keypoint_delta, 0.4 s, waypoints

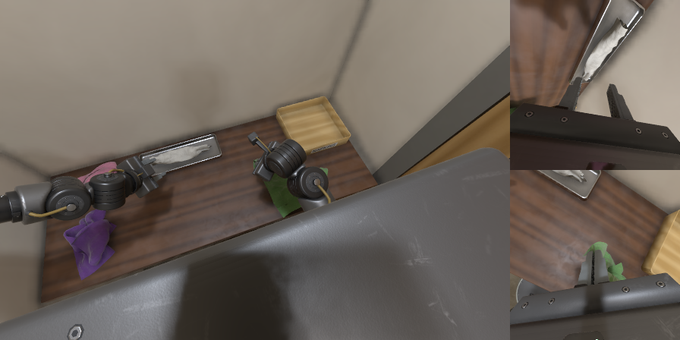R 15 645 360, -29 86 42, 49 -25 84, 2. L -327 657 347, 15 71 69, -52 -53 67, 45. Base. Camera 819, 0 89 46, 100 0 0

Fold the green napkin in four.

R487468501478482518494486518 L491505488518498500526490500
